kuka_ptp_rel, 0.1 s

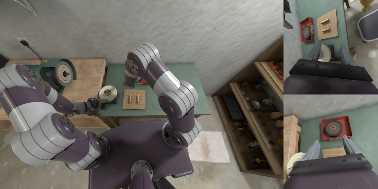R joints -29 30 32 100 55 -36 160, 529 -46 1033, 72 -14 -67, -19 -98 0, 75. L joints 28 11 51 115 87 41 -61, 337 174 1013, 31 -57 -76, -69 41 -59, 60. Torso joints 828. Base. Camera 6 -11 1686, 48 -10 -87, -20 -98 0

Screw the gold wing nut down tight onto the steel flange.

L: PTP_REL {A1 0.15, A2 0.03, A3 0.08, A4 0.00, A5 -0.06, A6 0.12, A7 -0.21}
